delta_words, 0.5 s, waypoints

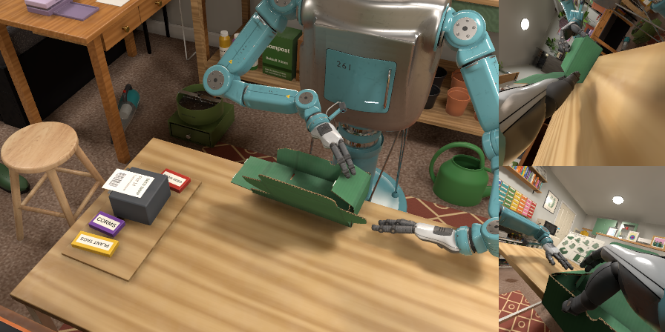R 238 928 975, 44 72 -54, -4 -58 -81, 75, tips 15 2 125, 21 92 125, 4 93 126. L 360 1016 755, -46 89 -5, 77 37 -52, 28, tips 55 -104 74, 27 -143 97, 4 -151 105. Base. Camera 1728, -2 68 73, 100 2 0

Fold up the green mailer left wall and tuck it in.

R down 1 tipaway 0 close 1t500500500i500500500m500498499 L left 61 down 12 near 33 tipnear 3 cw 2 tipleft 6 close 1t500500500i500500500m500498497 B500500500
